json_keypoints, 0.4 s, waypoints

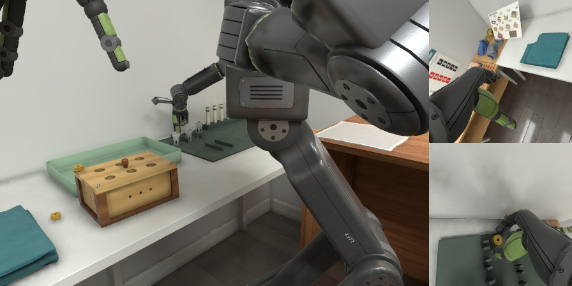R 468 -568 787, 0 0 -100, 36 -93 0, 33, tips 15 23 124, 24 71 125, 7 70 125, -10 41 66, -21 40 59. L 202 480 1175, -1 0 -100, -94 -34 1, 96, tips 15 12 123, 21 -106 124, 4 -106 125, -13 -107 122, -28 -104 102. Base. Camera -26 768 1192, 22 -92 -31, -97 -22 -3
{"right": {"points": [468.1, -568.0, 906.8, 458.7, -543.0, 786.9, 477.7, -592.2, 786.7], "thumb": [14.6, 22.8, 124.0], "index": [23.6, 70.6, 125.0], "middle": [6.7, 70.5, 125.1], "ring": [-9.8, 40.5, 66.0], "little": [-21.0, 39.5, 59.3]}, "left": {"points": [203.1, 479.8, 1294.9, 147.7, 459.9, 1175.3, 256.8, 499.3, 1174.5], "thumb": [15.1, 12.0, 123.1], "index": [21.1, -105.7, 124.2], "middle": [4.0, -106.2, 125.3], "ring": [-12.5, -106.9, 121.5], "little": [-28.1, -104.4, 102.2]}, "base": [0.0, 0.0, 0.000]}

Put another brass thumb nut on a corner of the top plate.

{"right": {"points": [467.2, -567.9, 901.0, 459.2, -546.0, 781.1, 475.8, -589.0, 781.0], "thumb": [15.5, 29.6, 123.4], "index": [23.6, 68.1, 125.0], "middle": [6.2, 67.3, 124.4], "ring": [-9.8, 40.5, 64.5], "little": [-20.9, 39.6, 58.3]}, "left": {"points": [203.1, 480.1, 1294.8, 147.7, 460.1, 1175.3, 256.8, 499.5, 1174.4]}}
